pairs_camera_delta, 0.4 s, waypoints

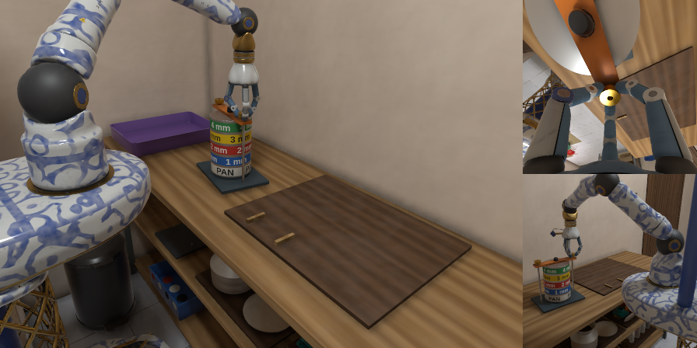R -53 -180 1075, -3 90 44, 94 18 -30, 23, tips 0 -18 145, 17 8 146, -19 11 146. Base. Camera 553, 3 -90 -43

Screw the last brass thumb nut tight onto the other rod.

position x=+0 y=-2 z=-2 rotation rx=-1.4 ry=+46.5 rz=+22.4 grip=-14 thumb thumb_x=+0 thumb_y=+15 thumb_z=-8 index index_x=-24 index_y=-9 index_z=-14 middle middle_x=+22 middle_y=-16 middle_z=-14 | base forward=+0 left=+0 turn_left=+0.0
